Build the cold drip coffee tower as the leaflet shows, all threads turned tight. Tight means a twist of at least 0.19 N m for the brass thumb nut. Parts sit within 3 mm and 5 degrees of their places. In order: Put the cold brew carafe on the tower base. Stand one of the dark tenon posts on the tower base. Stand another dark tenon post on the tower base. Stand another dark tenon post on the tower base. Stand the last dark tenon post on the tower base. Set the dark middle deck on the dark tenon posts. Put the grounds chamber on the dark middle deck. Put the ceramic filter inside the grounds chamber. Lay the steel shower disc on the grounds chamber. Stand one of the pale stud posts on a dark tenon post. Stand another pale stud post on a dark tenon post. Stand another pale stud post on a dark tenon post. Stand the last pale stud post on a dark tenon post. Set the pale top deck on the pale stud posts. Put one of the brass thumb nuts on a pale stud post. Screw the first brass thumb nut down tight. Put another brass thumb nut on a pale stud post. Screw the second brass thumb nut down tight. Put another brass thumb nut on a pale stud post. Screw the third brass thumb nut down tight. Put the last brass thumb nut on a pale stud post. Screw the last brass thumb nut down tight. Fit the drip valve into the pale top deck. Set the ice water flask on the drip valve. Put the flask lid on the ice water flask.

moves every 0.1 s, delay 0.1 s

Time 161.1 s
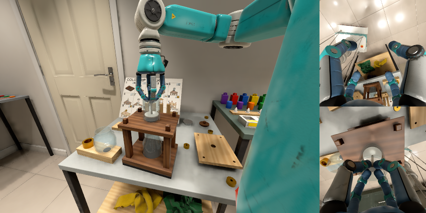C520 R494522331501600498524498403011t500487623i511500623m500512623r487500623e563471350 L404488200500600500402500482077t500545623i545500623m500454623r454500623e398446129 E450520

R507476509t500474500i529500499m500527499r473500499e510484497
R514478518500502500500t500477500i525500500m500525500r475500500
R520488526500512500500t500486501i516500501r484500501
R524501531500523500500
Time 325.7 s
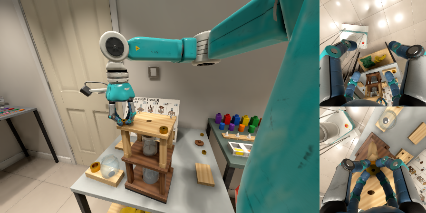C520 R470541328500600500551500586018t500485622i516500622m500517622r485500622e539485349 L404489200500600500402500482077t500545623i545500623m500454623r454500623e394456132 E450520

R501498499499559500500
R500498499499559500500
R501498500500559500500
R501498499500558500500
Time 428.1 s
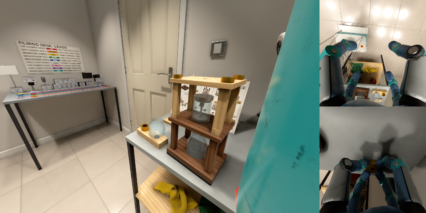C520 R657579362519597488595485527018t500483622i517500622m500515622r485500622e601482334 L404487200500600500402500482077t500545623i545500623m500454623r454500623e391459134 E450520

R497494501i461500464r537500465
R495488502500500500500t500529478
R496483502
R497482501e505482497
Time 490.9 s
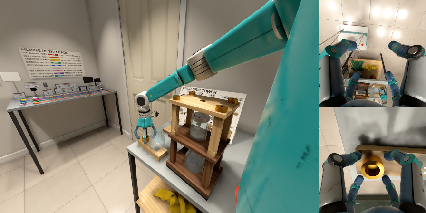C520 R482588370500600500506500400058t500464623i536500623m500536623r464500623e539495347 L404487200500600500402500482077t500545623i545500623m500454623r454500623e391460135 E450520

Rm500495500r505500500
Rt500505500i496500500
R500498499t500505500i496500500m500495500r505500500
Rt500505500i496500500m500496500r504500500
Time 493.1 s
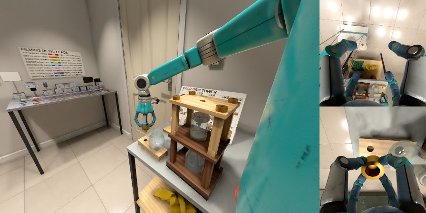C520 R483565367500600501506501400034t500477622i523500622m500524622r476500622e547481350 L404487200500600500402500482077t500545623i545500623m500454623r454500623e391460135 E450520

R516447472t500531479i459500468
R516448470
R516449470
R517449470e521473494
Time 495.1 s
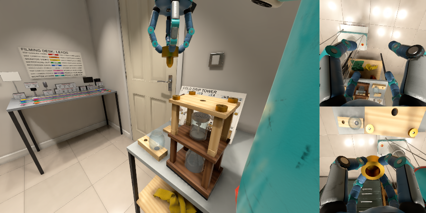C520 R507488323500600500506500400033t500478622i523500622m500525622r476500622e576445341 L404487200500600500402500482077t500545623i545500623m500454623r454500623e391460135 E450520

R500482499e497493504 L501482500e500484500
R501476499e496491505 L501476500e500481501
R501472500e496489505 L501473500e500479502
R500476500i460501469m501457466e497488504 L500476499e500480500
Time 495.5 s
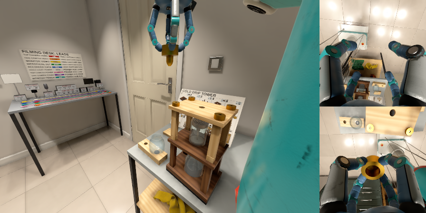C520 R507487323500600500506500400033t500478622i523500622m500525622r476500622e575449342 L404486200500600500402500482077t500545623i545500623m500454623r454500623e391461135 E450520

R500479499e497487503 L500479499e500481500
R501480499e498487503 L500480499e500481500
R501479499e497487503 L500479500e500480500
R501482499e497489503 L501483500e500481499
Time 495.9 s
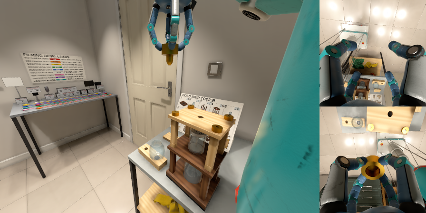C520 R507487323500600500506500400033t500478622i523500622m500525622r476500622e574453344 L404486200500600500402500482077t500545623i545500623m500454623r454500623e391461135 E450520

R500490500e498494503 L501490500e501487498
Re499500502 Le500495498
hold
hold
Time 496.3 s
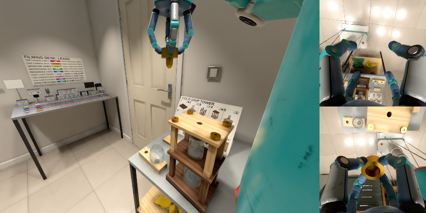C520 R507489323500600500506500400033t500478622i523500622m500525622r476500622e573455345 L404487200500600500402500482077t500545623i545500623m500454623r454500623e391460135 E450520

R501497499m501457466r543501466
Ri460501470m501457466r543501466
Ri460501470m501457466r543501466 B498500493
Ri460501470m501457466r543501466 B494500479
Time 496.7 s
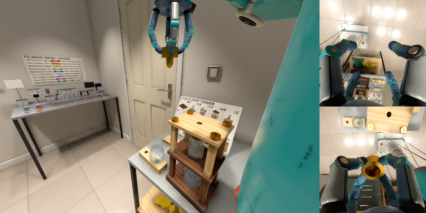C520 R507488323500600500506500400033t500478622i523500622m500525622r476500622e573455345 L404487200500600500402500482077t500545623i545500623m500454623r454500623e391461135 E450520

Ri460501470m501457466r543501466 B489500460
R504498498i460501470m501457466r543501466 L503498498 B485499446
Ri460501470m501457466r543501466 B484498440
R501498500i460501470m501457466r543501466 B485496439
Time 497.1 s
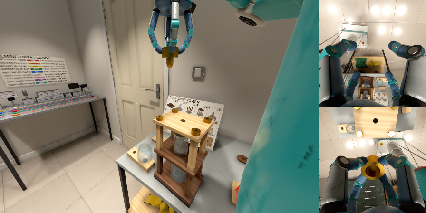C520 R507488323500600500506500400033t500478622i523500622m500525622r476500622e570455347 L404487201499600500402499482077t500545623i545500623m500454623r454500623e391461134 E450520

Ri460501470m502457466r543501466 B487496445
Ri460501470m502457466r543501466 B491495458
Ri460501470m502457466r543501466
R498499500i460501470m502457466r543501466
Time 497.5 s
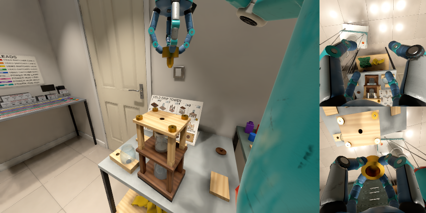C520 R507488323500600500506500400033t500478622i523500622m500525622r476500622e572455345 L404487201499600500402499482077t500545623i545500623m500454623r454500623e391461135 E450520

R497499501i460501470m502457466r543501466 L499499500
Ri460501470m502457465r543501466
Ri460501470m502457465r543501466
Ri460501470m502457465r543501466
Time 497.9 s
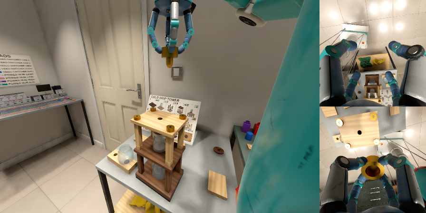C520 R507488323500600500506500400033t500478622i523500622m500525622r476500622e573455345 L404487200500600500402500482077t500545623i545500623m500454623r454500623e391460135 E450520

Ri460501470m502457465r543501466
Ri460501470m502457465r543501466
Ri460501470m502457465r543501466
Ri460501470m502457465r543501466
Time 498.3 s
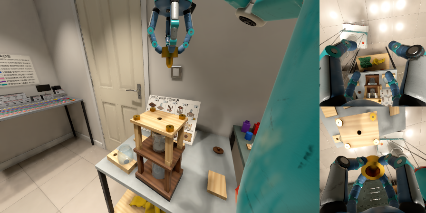C520 R507488323500600500506500400033t500478622i523500622m500525622r476500622e573455345 L404487200500600500402500482077t500545623i545500623m500454623r454500623e391460135 E450520

Ri460501470m502457465r543501465 B500500500
Ri460501470m502457465r543501465
Ri460501470m502457465r543501465
Ri460501471m502457466r543501466
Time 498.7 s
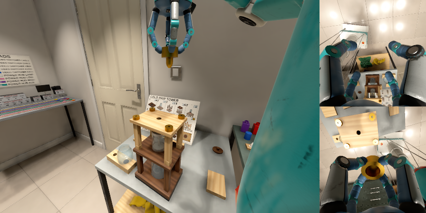C520 R507488323500600500506500400033t500478622i523500622m500525622r476500622e573455345 L404487200499600500402499482077t500545623i545500623m500454623r454500623e391460135 E450520

Ri460501471m502457466r543501466
R501496500i460501470m502457465r543501465
R501488500i460501471m502457465r543501466
R499488502i460501471m502457465r543501466
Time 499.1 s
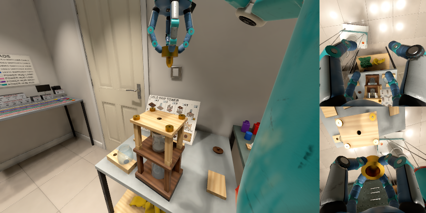C520 R507487323500600500506500400033t500478622i523500622m500525622r476500622e573455345 L404487200500600500402500482077t500545623i545500623m500454623r454500623e391460135 E450520

R496505508i460501471m502457465r542501466
R494525514500501500500i460501471m502457465r542501466
R493539517500502500500i460501471m502457465r542501466
R493545518500502500500i460501471m502457465r542501466
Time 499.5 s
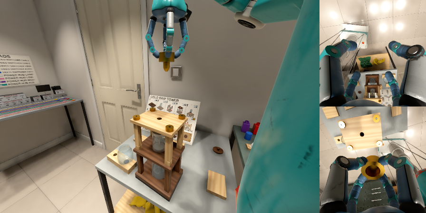C520 R505493328500600500505500400033t500478622i523500622m500525622r476500622e572456345 L404487200500600500402500482077t500545623i545500623m500454623r454500623e391460135 E450520

R492548519500502500500i460501471m502457465r542501466
R492548518500502500500i460501471m502457465r542501466
R493546516i460501471m502457465r542501466
R494540513501501500500i460501471m502457465r542501466
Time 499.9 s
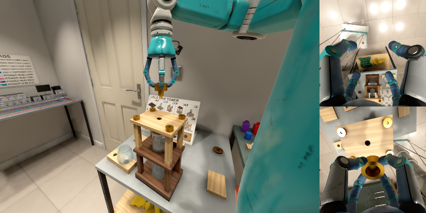C520 R501514335500600500502500400033t500478622i523500622m500525622r476500622e572465347 L404487200500600500402500482077t500545623i545500623m500454623r454500623e391460135 E450520

R496533509i460501471m502457465r542501466
R498526505i460501471m502457465r542501466
R500518502i460501471m502457465r542501466
R501511500i460501471m502457465r542501466
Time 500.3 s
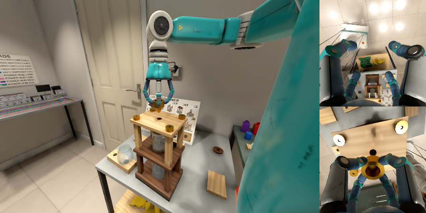C520 R500528339501600500501500400033t500478622i523500622m500525622r476500622e571472348 L404487200500600500402500482077t500545623i545500623m500454623r454500623e391460135 E450520

R501504499i460501471m502457465r542501466
Ri460501471m502457465r542501466
Ri460502471m502457465r542501466
Ri460502470m502457464r542501466
Ri460502470m502457464r542501466
Ri460502470m502457464r542501466
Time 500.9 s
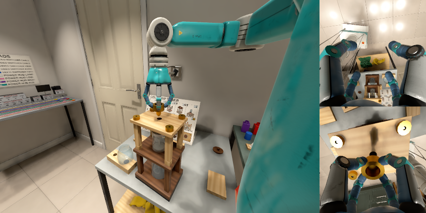C520 R500531339500600500501500400033t500478622i523500622m500524622r476500622e571473348 L404487200500600500402500482077t500545623i545500623m500454623r454500623e391460135 E450520

Ri460502471m502457465r542501467
Ri460502471m502457465r542501467
R501499500500500501500i460502471m503457465r542501467
R502501500i460502470m503457464r542501466
R503503501500500501500i460502470m503457464r542501466
R502504501500500501500i460502470m503457464r542501466
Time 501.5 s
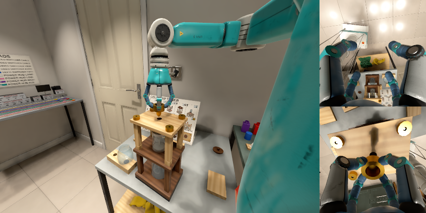C520 R500531339499600500501500400033t500478622i523500622m500524622r476500622e572473348 L404487200500600500402500482077t500545623i545500623m500454623r454500623e391460135 E450520

R502505500i460502471m503457465r542501467
R501505499i460502471m503457465r542501467
R501505499i460502470m503457464r542501466
R500506500i460502470m503457464r542501466
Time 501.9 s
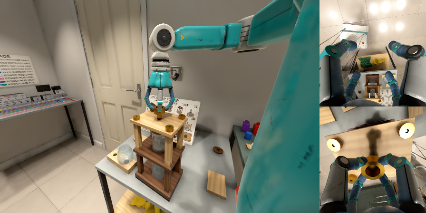C520 R501534340499600500501500400033t500478622i523500622m500524622r476500622e573474348 L404487200500600500402500482077t500545623i545500623m500454623r454500623e391460135 E450520

R501507500i460502470m503457464r542501466
R501508499i460502471m503457465r542502467
R500509499i460502471m503457465r542502467
R500507500i460502471m503457464r542502467
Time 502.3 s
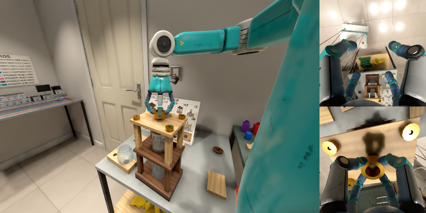C520 R501538340499600500501500400033t500478622i523500622m500524622r476500622e573476348 L404487200500600500402500482077t500545623i545500623m500454623r454500623e391460135 E450520

R500504500i460502471m503457464r542502467
Ri460502471m503457464r542502467
R501500499i460502471m503457464r542502467
Ri460502471m503457464r542502467
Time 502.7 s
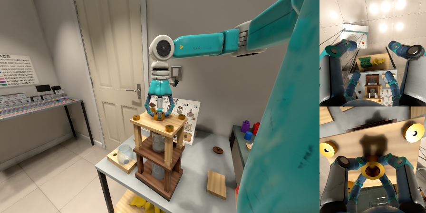C520 R500540340499600500501500400033t500478622i523500622m500524622r476500622e572477348 L404487200500600500402500482077t500545623i545500623m500454623r454500623e391460135 E450520

Ri460502471m503457464r542502467
Ri460502471m503457464r542502467
Ri460502471m503457464r542502467
Rt500522488i471501484m502467480r531501481
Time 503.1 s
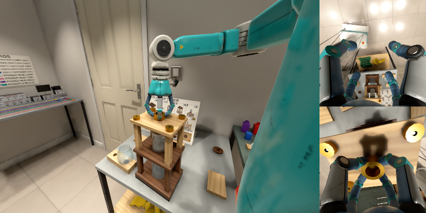C520 R501540340499600500501500400033t500478622i523500622m500524622r476500622e572477348 L404487200500600500402500482077t500545623i545500623m500454623r454500623e391460135 E450520

Rt500506498i492500498m501491497r509500497
Rt500499500i501500500m500501500r499500500
Rt500498500i502500500m500502500r498500500
Rt500497500i503500500m500503500r497500500
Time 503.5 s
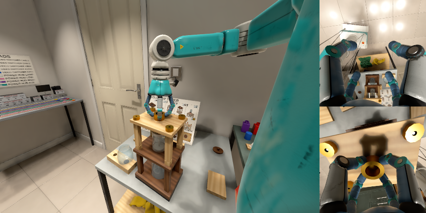C520 R500540340499600500501500400037t500475622i525500623m500526623r474500623e572477348 L404487200500600500402500482077t500545623i545500623m500454623r454500623e391460135 E450520

Rt500495500i506500500m500504500r496500500
Rt500491500i509500500m500508500r492500500
Rm500506500r494500500
hold
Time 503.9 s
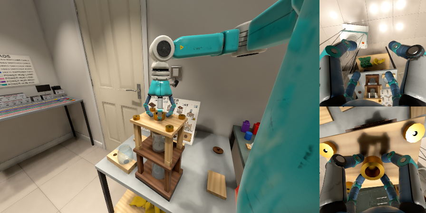C520 R501540340499600500501500400050t500468622i531500623m500532623r468500623e572477348 L404487200500600500402500482077t500545623i545500623m500454623r454500623e391460135 E450520

hold
Rt500500501
hold
hold
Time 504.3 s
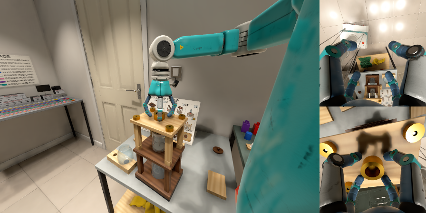C520 R501540340499600500501500400055t500465623i534500623m500534623r466500623e572477348 L404487200500600500402500482077t500545623i545500623m500454623r454500623e391460135 E450520

hold
R501489500t500498500i502500500m500502500r498500500
R499480500t500490499i510500500m500510500r490500500
R492473502t500489499i511500500m500511500r489500500
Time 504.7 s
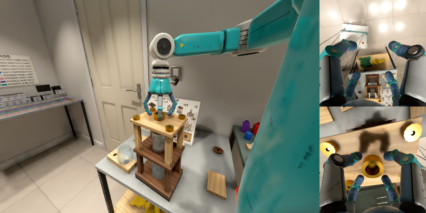C520 R501538340499600500501500400057t500465623i535500623m500535623r465500623e573477348 L404487200500600500402500482077t500545623i545500623m500454623r454500623e391460135 E450520

R483472504t500491500e484492504 Le500500501
R467480509
R453490514500499500500
R445499516500499499500
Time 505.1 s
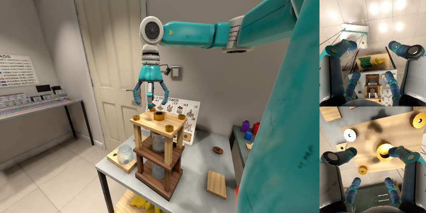C520 R490529343499600500501500400077t500454623i545500623m500545623r455500623e565475349 L404487200499600500402499482077t500545623i545500623m500454623r454500623e391461135 E450520

R445506516500499499500
R448517515
R453527514501499500500
R464540511
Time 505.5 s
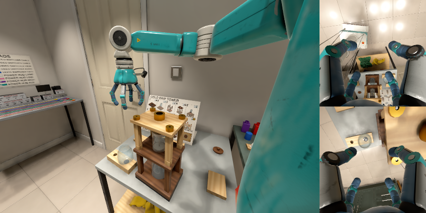C520 R467534350500600499503499400078t500454623i545500623m500545623r455500623e542481350 L404487200499600500402499482077t500545623i545500623m500454623r454500623e391460135 E450520

R475551507
R487557504
R496557502
R500553500
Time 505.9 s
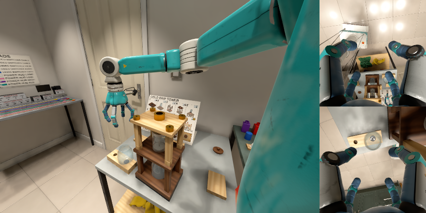C520 R457556353501600500503500400078t500454623i545500623m500545623r455500623e529491345 L404487200499600500402499482077t500545623i545500623m500454623r454500623e391460135 E450520

R501547500
R501539500
R501530500
R501521499
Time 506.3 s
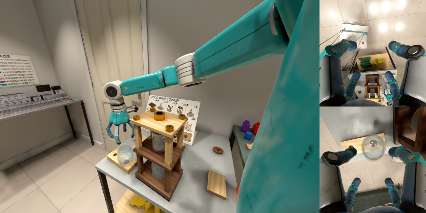C520 R457575353500600500503500400078t500454623i545500623m500545623r455500623e526501341 L404487200500600500402500482077t500545623i545500623m500454623r454500623e391460135 E450520

R501513499
R501506500
hold
hold
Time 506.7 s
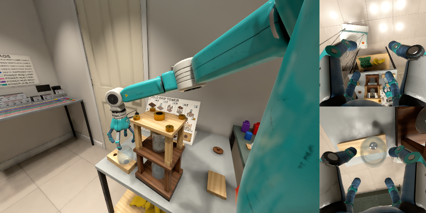C520 R457581353500600500503500400078t500454623i545500623m500545623r455500623e525505339 L404487200500600500402500482077t500545623i545500623m500454623r454500623e391460135 E450520

hold
hold
R501505500
R502513500
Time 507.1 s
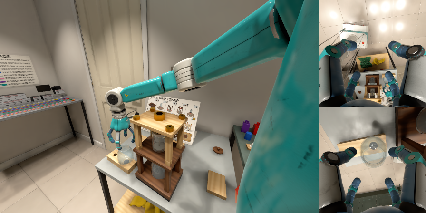C520 R457581353500600500503500400078t500454623i545500623m500545623r455500623e525505339 L404487200500600500402500482077t500545623i545500623m500454623r454500623e391460135 E450520

R503518499
R502519500
R502516500
R501511500
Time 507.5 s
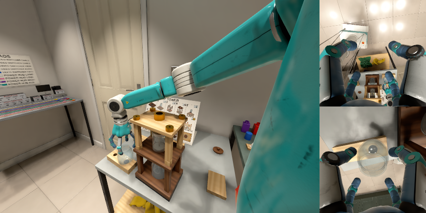C520 R458589353500600500503500400078t500454623i545500623m500545623r455500623e524509337 L404487200500600500402500482077t500545623i545500623m500454623r454500623e391461135 E450520

R501505500
hold
hold
hold
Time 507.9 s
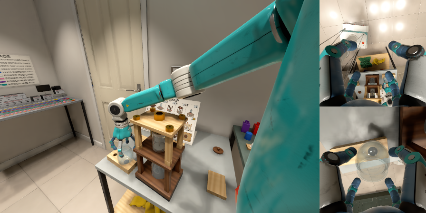C520 R458592353500600500503500400078t500454623i545500623m500545623r455500623e523510336 L404487200500600500402500482077t500545623i545500623m500454623r454500623e391460135 E450520

Rt500505500i495500500m500495500r505500500
hold
Rt500505500i495500500r505500500
Rt500505500i495500500m500495500r505500500
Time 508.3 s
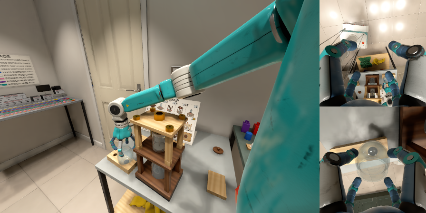C520 R458592353500600500503500400070t500458623i542500623m500542623r458500623e523510336 L404487200500600500402500482077t500545623i545500623m500454623r454500623e391460135 E450520

Rt500505500i495500500m500495500r505500500
Rt500505500i495500500r505500500
Rt500505500i495500500m500495500r505500500
Rt500505500i495500500m500496500r505500500
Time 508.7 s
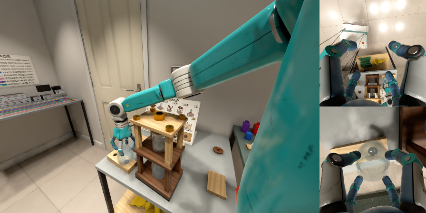C520 R458592353500600500503500400060t500464623i537500623m500537623r463500623e523510336 L404487200500600500402500482077t500545623i545500623m500454623r454500623e391460135 E450520

Rt500505500i495500500m500496500r505500500
Rt500505500i496500500m500496500r505500500
Rt500501500i496500500m500499500r499500500
Rt500502500i499500500m500499500r502500500
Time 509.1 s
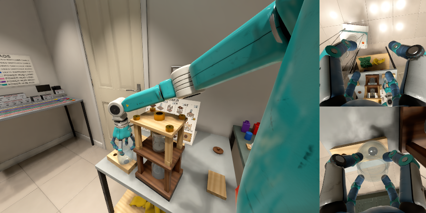C520 R458592353500600500503500400053t500468624i533500623m500534623r467500623e523510336 L404487200500600500402500482077t500545623i545500623m500454623r454500623e391460135 E450520

Rt500515494i480500493m500480493r521500492
Rt500528487i464500481m500463481r539500480
Rt500535479i455500469m500454469r547500468
Rt500534480m500455470r545500469
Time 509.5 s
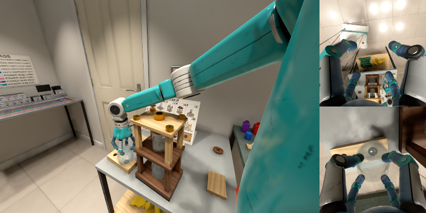C520 R458592353500600500503500400049t500470623i530500622m500532622r468500622e523510336 L404487200500600500402500482077t500545623i545500623m500454623r454500623e391460135 E450520

R500493499r545500470
R500483499i457500471
R500471500
R501462500
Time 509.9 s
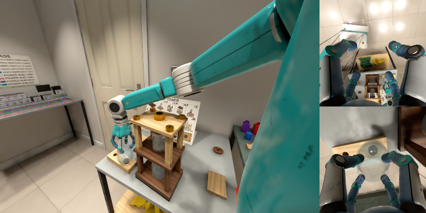C520 R458587353500600500503500400048t500470622i530500622m500532622r469500622e524509337 L404487200500600500402500482077t500545623i545500623m500454623r454500623e391460135 E450520

R501453499
R500444499
R501440499
R501438500
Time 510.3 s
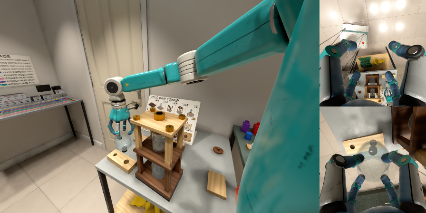C520 R458567353500600500503500400048t500470622i530500622m500532622r469500622e528499342 L404487200500600500402500482077t500545623i545500623m500454623r454500623e391461135 E450520

R501436500
R501436499
R503436498
R506437497
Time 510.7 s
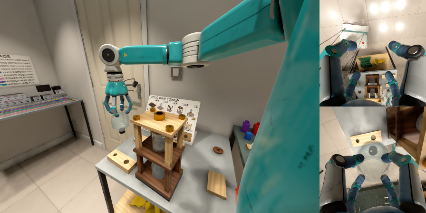C520 R458540353500600500503500400048t500470622i530500622m500532622r469500622e530487346 L404487200500600500402500482077t500545623i545500623m500454623r454500623e391461135 E450520

R513439495499499500500
R522443493499497500500
R532448490500495500500
R542456486500493500500
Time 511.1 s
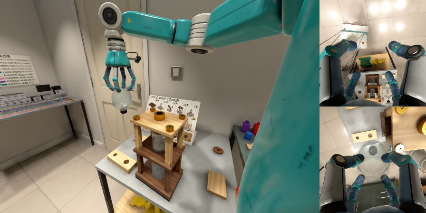C520 R465515351499600500506500400048t500470622i530500622m500532622r469500622e535474349 L404487200500600500402500482077t500545623i545500623m500454623r454500623e391461135 E450520

R549466484500491499500
R554474483500490499500
R555483483499491500500
R552491483499492500500
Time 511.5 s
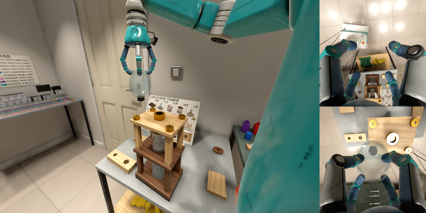C520 R486502344500600501519501402048t500470622i530500622m500532622r469500622e553466350 L404487200500600500402500482077t500545623i545500623m500454623r454500623e391461135 E450520

R541503487500493500500
R523518492
R509523497
R502519499499500499500
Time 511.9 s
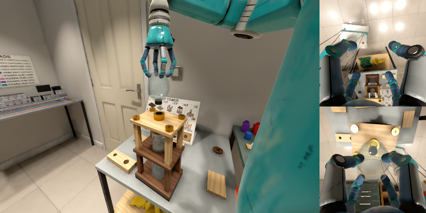C520 R500506340499600501527501404048t500470622i530500622m500532622r469500622e570464347 L404487200500600500402500482077t500545623i545500623m500454623r454500623e391461135 E450520

R500511500
hold
hold
hold
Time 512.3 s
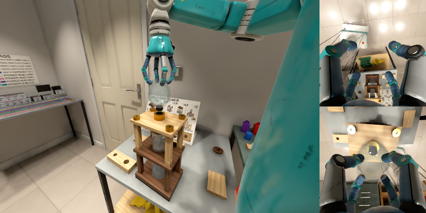C520 R500510340500600500526500404048t500470622i530500622m500532622r469500622e572466347 L404487200500600500402500482077t500545623i545500623m500454623r454500623e391461135 E450520

hold
hold
R501502500
R501504500500500501500
